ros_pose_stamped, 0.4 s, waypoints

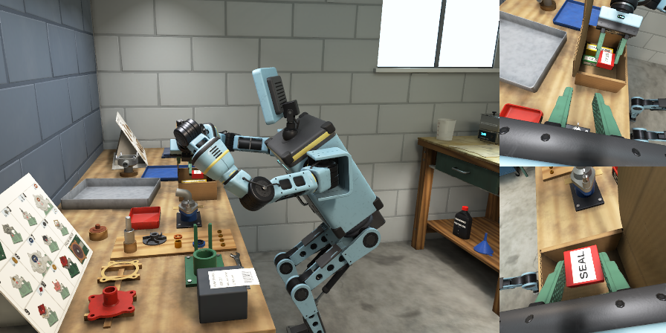R 560 -20 110, 4 70 -71, 100 -5 1, 49. L 617 167 212, 5 -76 -64, -100 -2 -6, 31. Base. Camera 645 1644 578, -18 -95 -26, -98 18 1
right_pose: {position: {x: 0.5605, y: -0.0195, z: 0.1097}, orientation: {x: -0.669, y: -0.638, z: -0.280, w: 0.258}}
right_gripper: {position: 0.0489}
left_pose: {position: {x: 0.6173, y: 0.1668, z: 0.2119}, orientation: {x: 0.639, y: -0.643, z: 0.319, w: 0.277}}
left_gripper: {position: 0.0310}
base: {forward: 0.0000, left: 0.0000, turn_left: 0.000}

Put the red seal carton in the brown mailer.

right_pose: {position: {x: 0.5607, y: -0.0103, z: 0.0380}, orientation: {x: -0.661, y: -0.650, z: -0.269, w: 0.261}}
right_gripper: {position: 0.0461}
left_pose: {position: {x: 0.6425, y: 0.1391, z: 0.2119}, orientation: {x: 0.647, y: -0.660, z: 0.270, w: 0.270}}
base: {forward: 0.0000, left: 0.0001, turn_left: 0.000}
